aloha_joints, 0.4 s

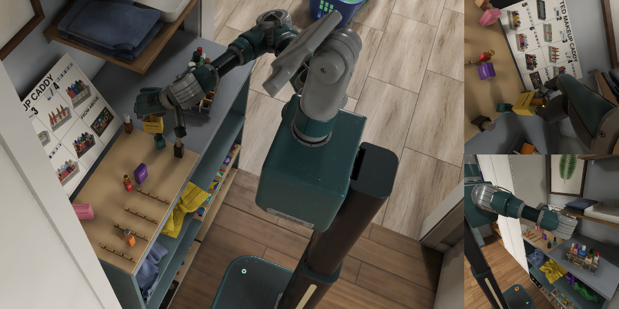R joints 56 54 -75 125 24 -77 41, 502 -160 196, 17 -36 -92, 91 41 1, 12, tips 16 33 124, 23 62 125, 6 59 125, -10 42 56, -22 42 51. Torso joints 868. Base. Camera 42 571 1321, 15 -52 -84, -93 -36 6
[0.971, 0.950, -1.318, 2.176, 0.421, -1.346, 0.712, 0.13, 0.016, 0.033, 0.124, 0.023, 0.062, 0.125, 0.006, 0.059, 0.125, -0.010, 0.042, 0.056, -0.022, 0.042, 0.051, 0.868, 0.000, 0.000, 0.000]

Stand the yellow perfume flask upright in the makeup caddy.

[0.910, 1.295, -1.331, 2.332, 0.519, -0.951, 0.463, 0.00, 0.016, 0.054, 0.116, 0.021, 0.050, 0.121, 0.006, 0.049, 0.121, -0.010, 0.043, 0.056, -0.022, 0.042, 0.051, 0.868, 0.000, 0.000, 0.001]
